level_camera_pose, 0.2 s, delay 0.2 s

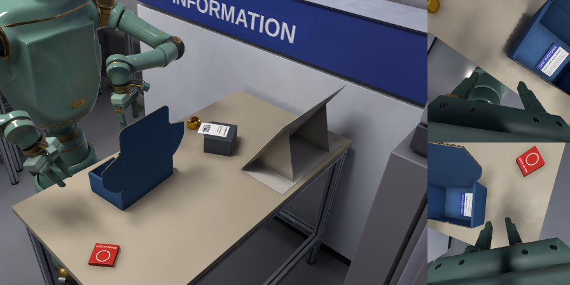R -418 808 922, 41 91 7, -30 21 -93, 29. L -281 818 1269, 12 99 -5, -32 -1 -95, 85. Base. Camera 961, 2 58 81, 100 -3 0
R396702480541591507470521407029 L430704567512599495468499405085 B500500500

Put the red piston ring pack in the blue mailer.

R401705473540592505474517405062 L439707575514599495467500406088
